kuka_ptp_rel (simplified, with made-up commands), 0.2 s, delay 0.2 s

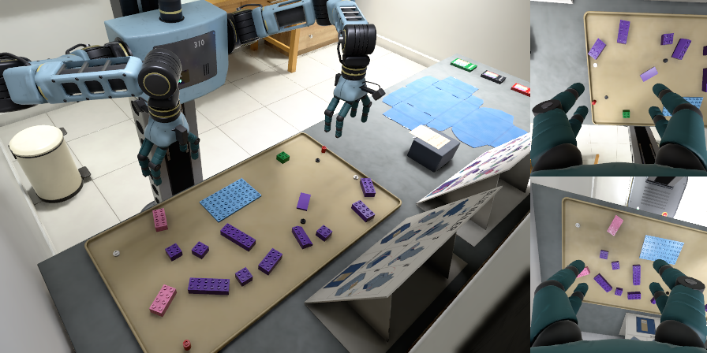R joints 124 55 -105 106 -65 101 129, 420 -233 269, -8 -2 -100, -22 98 0, 90, tips 19 -53 131, 19 54 131, -19 54 131, -19 -54 131. L joints 118 43 -107 86 -74 90 -48, 539 225 250, 9 1 -100, 2 -100 -1, 90, tips 19 53 131, 19 -53 131, -19 -53 131, -19 53 131. Torso joints 617. Base. Camera 987 -468 805, -53 48 -70, 64 77 4

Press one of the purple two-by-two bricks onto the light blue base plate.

R: PTP_REL {A1 -2.18, A2 -4.36, A3 -3.69, A4 -2.20, A5 -3.73, A6 -0.43, A7 -13.42}
R: GRIP(56.5)
R: SET_thumb({thumb_x 0.0, thumb_y 8.3, thumb_z -0.1})
R: SET_index({index_x 0.0, index_y -6.4, index_z 0.0})
R: SET_middle({middle_x 0.0, middle_y -6.4, middle_z 0.0})
R: SET_ring({ring_x 0.0, ring_y 6.4, ring_z 0.0})
L: PTP_REL {A1 -3.61, A2 -5.45, A3 -2.49, A4 -0.68, A5 -8.79, A6 -7.97, A7 8.27}
L: GRIP(57.5)
L: SET_thumb({thumb_x 0.0, thumb_y -7.5, thumb_z 0.0})
L: SET_index({index_x 0.0, index_y 6.4, index_z 0.1})
L: SET_middle({middle_x 0.0, middle_y 6.4, middle_z 0.1})
L: SET_ring({ring_x 0.0, ring_y -6.4, ring_z 0.1})
